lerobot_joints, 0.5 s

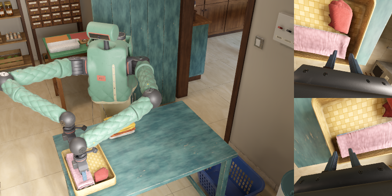R joints 106 41 -110 110 -82 76 -50, 736 -146 97, 0 1 -100, 90 44 1, 34. L joints 97 13 -103 65 101 -82 -13, 953 -41 95, 0 0 -100, 90 43 0, 37. Torso joints 565. Base. Camera 2047 321 1282, -84 -2 -54, -1 100 -1
{"right_j1.pos": 105.9, "right_j2.pos": 41.4, "right_j3.pos": -110.3, "right_j4.pos": 109.7, "right_j5.pos": -82.5, "right_j6.pos": 76.5, "right_j7.pos": -50.4, "right_grip.pos": 31, "left_j1.pos": 97.2, "left_j2.pos": 12.6, "left_j3.pos": -103.3, "left_j4.pos": 65.5, "left_j5.pos": 100.9, "left_j6.pos": -82.0, "left_j7.pos": -13.2, "left_grip.pos": 33, "t1.pos": 565.2, "forward.pos": 0.0, "left.pos": 0.0, "turn_left.pos": 0.0}

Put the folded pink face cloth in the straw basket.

{"right_j1.pos": 108.1, "right_j2.pos": 41.2, "right_j3.pos": -109.6, "right_j4.pos": 109.3, "right_j5.pos": -80.0, "right_j6.pos": 78.1, "right_j7.pos": -51.1, "right_grip.pos": 31, "left_j1.pos": 99.3, "left_j2.pos": 12.6, "left_j3.pos": -103.2, "left_j4.pos": 65.7, "left_j5.pos": 102.6, "left_j6.pos": -83.4, "left_j7.pos": -13.2, "left_grip.pos": 33, "t1.pos": 564.7, "forward.pos": 0.0, "left.pos": 0.0, "turn_left.pos": 0.0}
